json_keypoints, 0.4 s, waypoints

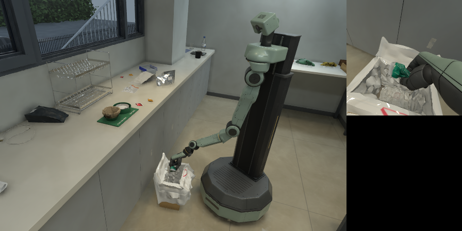R 417 -320 299, 28 20 -94, 57 -82 0, 0, tips 21 55 147, 21 76 149, 8 54 76, -14 51 67. Base. Camera 1340 729 1534, -57 -68 -47, -78 62 4
{"arm": {"points": [383.2, -344.0, 411.3, 411.7, -311.7, 298.9, 423.1, -328.1, 298.8], "thumb": [21.0, 55.0, 146.9], "index": [21.0, 75.7, 149.5], "middle": [8.4, 54.0, 75.8], "ring": [-13.6, 51.4, 67.5]}, "base": [0.0, 0.0, 0.000]}

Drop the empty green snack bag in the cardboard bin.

{"arm": {"points": [383.6, -343.8, 408.1, 411.9, -311.8, 295.5, 423.4, -328.2, 295.5], "thumb": [20.0, 58.0, 145.9], "index": [21.3, 70.8, 148.4], "middle": [8.3, 53.7, 76.2], "ring": [-13.6, 50.3, 68.6]}}
